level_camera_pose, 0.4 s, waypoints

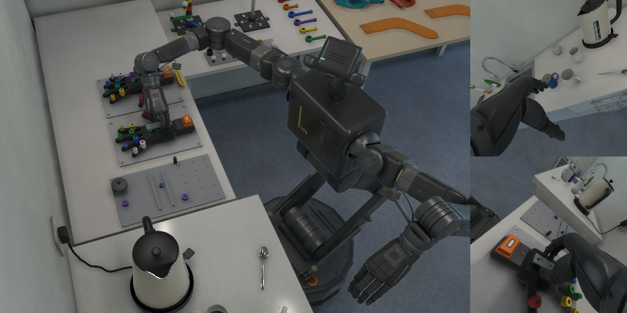R -216 1319 1197, 0 100 -5, 34 -5 -94, 23, tips 14 27 125, 24 65 126, 6 64 126, -10 43 56, -22 42 51. L 356 1051 480, 0 100 0, 83 0 55, 96, tips 15 12 123, 21 -106 124, 4 -106 125, -13 -107 122, -28 -104 102. Base. Camera 2250, 3 78 62, 100 -4 0
R446830549500600495534495406023t500500500i500500500m500500500r500500500l500500500 L589763370500600500583500555096t500500500i500500500m500500500r500500500l500500500 B500500500

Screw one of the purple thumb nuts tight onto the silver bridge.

R458825512500600496523496403032t500496500i499505500m500506500r500498509l500498508
